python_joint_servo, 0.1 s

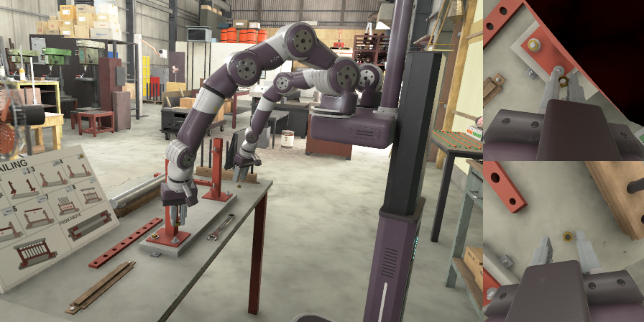R joints -6 90 0 67 -28 8 43, 578 -152 48, 28 -4 -96, -16 -99 0, 40. L joints 49 59 47 47 33 31 -114, 397 474 98, 21 -19 -96, -60 -80 2, 16. Torso joints 870. Base. Camera -258 1204 527, 51 -83 -24, -84 -53 5
right.servo_j([-0.099, 1.576, -0.006, 1.165, -0.497, 0.146, 0.747])
right.gripper.move(0.040)
left.servo_j([0.848, 1.025, 0.824, 0.817, 0.574, 0.548, -1.998])
left.gripper.move(0.016)
torso.move(0.870)
base.move(0.000, 0.000, 0.000)

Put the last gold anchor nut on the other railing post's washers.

right.servo_j([-0.099, 1.576, -0.006, 1.167, -0.497, 0.145, 0.748])
left.servo_j([0.844, 1.120, 0.789, 0.750, 0.578, 0.540, -1.995])
left.gripper.move(0.000)
